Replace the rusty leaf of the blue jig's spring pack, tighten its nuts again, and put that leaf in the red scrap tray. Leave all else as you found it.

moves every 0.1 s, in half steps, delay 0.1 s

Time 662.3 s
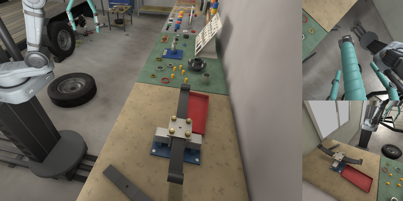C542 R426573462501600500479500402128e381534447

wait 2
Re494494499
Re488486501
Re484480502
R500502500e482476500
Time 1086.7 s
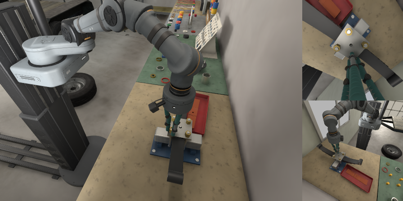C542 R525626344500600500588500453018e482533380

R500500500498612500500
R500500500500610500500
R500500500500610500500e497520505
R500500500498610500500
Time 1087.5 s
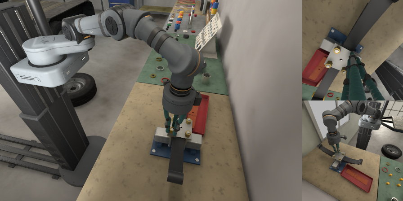C542 R525626344500600501444500417018e481540381

R500500502498610500500
R500500502498610500500
R500500502500610500500
R500500502500610500500
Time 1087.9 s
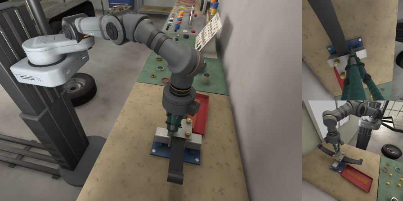C542 R525626344500600501400500496018e481545382

R500500502498610500500e497520507
R500500502498610500500
R500500502498610500500
R500500502500610500500
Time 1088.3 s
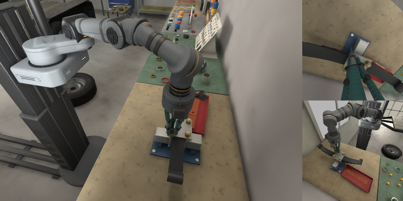C542 R525626344500600500423500564018e480548383

R500500502500608500500
R500500502498608500500
R500500502500600500500e502528500
R500500502500584500510
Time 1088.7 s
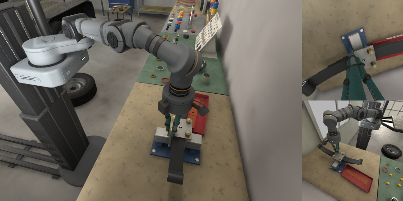C542 R525626344500600500494500600018e480551383

R500500502500546500500
R500500500500504500500
R500500498500464500500
R500500498500434500500
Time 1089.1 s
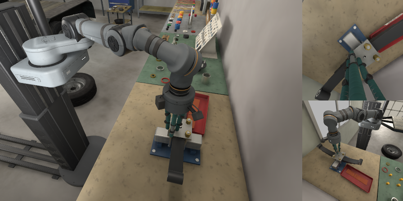C542 R525626344501600500517500599028e480554384

R500500498500412500500
R500500500500398500500
R500500500502392500500e501484496
R500500500502390500500
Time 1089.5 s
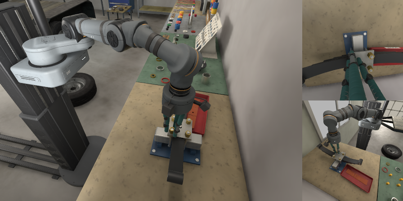C542 R525626344500600500450500587028e480550383

R500500498500390500500
R500500500500390500500
R498500500502390500500e498484498
R500498500502390500500
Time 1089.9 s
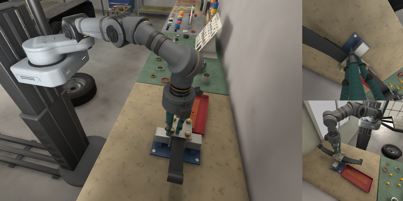C542 R525626344500600500402500521028e481546383

R500500500500390500500
R500500500500392500500
R500500500502390500500e501486496
R500498498502390500500
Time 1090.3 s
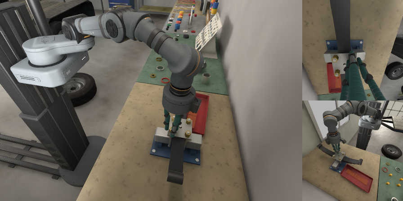C542 R525626344500600500425500434028e481541382

R500500500502390500500
R500500500500390500500
R500500500500390500500e500488500
R500500502502392500500
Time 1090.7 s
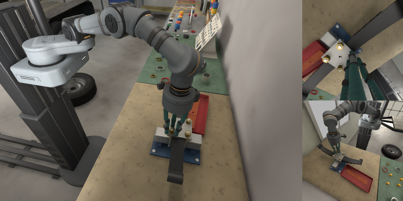C542 R525626344500600500489500401028e481538381

R500500500502392500500
R500500498500390500500
R500500498500390500500e501486496
R500500502500390500500
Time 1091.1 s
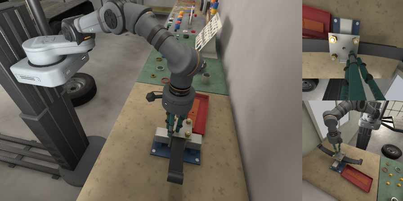C542 R525626344500600499566499425028e481535381

R500500502502390500500
R500498500502392500500e501492494
R500500498500406500500
R500500500500424500486
